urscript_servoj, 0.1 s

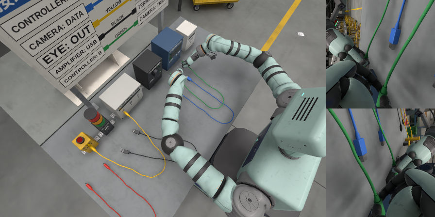R joints 59 62 -31 89 109 -66 -55, 642 -245 40, 58 -2 -82, 3 100 0, 2, tips 15 28 90, 16 48 92, 6 37 54. L joints 93 19 -63 65 82 -53 -23, 644 -135 39, 58 -2 -82, 4 100 0, 2, tips 15 -27 90, 16 -48 91, 5 -37 54. Torso joints 165. Base. Camera 377 329 821, 22 -32 -92, -79 -61 2
servoj([1.0284, 1.0838, -0.5483, 1.5584, 1.9054, -1.1543, -0.9539]) # right
rq_move(248) # right
set_thumb([0.015, 0.028, 0.090]) # right
set_index([0.016, 0.048, 0.092]) # right
set_middle([0.006, 0.037, 0.054]) # right
servoj([1.6222, 0.3277, -1.1050, 1.1409, 1.4257, -0.9284, -0.4060]) # left
rq_move(248) # left
set_thumb([0.015, -0.027, 0.090]) # left
set_index([0.016, -0.048, 0.091]) # left
set_middle([0.005, -0.037, 0.054]) # left
set_torso([0.165])
set_base([0.000, 0.000, 0.0000])

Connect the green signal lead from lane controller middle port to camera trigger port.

servoj([1.0613, 1.1181, -0.5531, 1.6253, 1.9120, -1.1774, -0.8649]) # right
rq_move(255) # right
set_thumb([0.015, 0.031, 0.089]) # right
set_index([0.016, 0.043, 0.089]) # right
set_middle([0.006, 0.037, 0.053]) # right
servoj([1.6340, 0.4079, -1.0955, 1.2729, 1.4408, -0.9894, -0.3197]) # left
rq_move(255) # left
set_thumb([0.015, -0.032, 0.089]) # left
set_index([0.016, -0.044, 0.089]) # left
set_middle([0.005, -0.038, 0.053]) # left
